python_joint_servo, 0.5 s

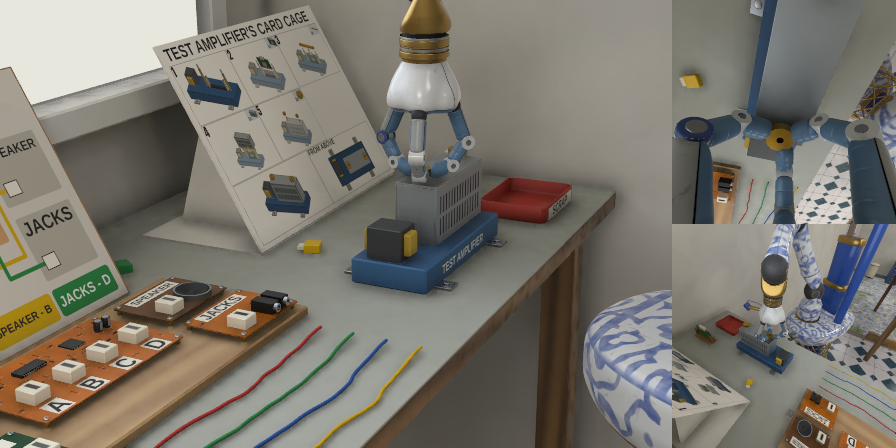R joints 37 26 71 107 -27 66 -142, 447 128 113, 1 -1 -100, -100 -8 -1, 18, tips 0 -21 132, 12 8 132, -13 8 131. Torso joints 408. Camera -462 1105 503, 70 -64 -32, -68 -73 -2
arm.servo_j([0.653, 0.454, 1.232, 1.867, -0.478, 1.155, -2.473])
arm.gripper.move(0.018)
arm.move_thumb(0.000, -0.021, 0.132)
arm.move_index(0.012, 0.008, 0.132)
arm.move_middle(-0.013, 0.008, 0.131)
torso.move(0.408)

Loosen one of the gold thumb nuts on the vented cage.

arm.servo_j([0.697, 0.511, 1.315, 1.870, -0.547, 1.182, -2.742])
arm.gripper.move(0.004)
arm.move_thumb(0.000, -0.015, 0.129)
arm.move_index(0.006, 0.003, 0.128)
arm.move_middle(-0.007, 0.003, 0.127)
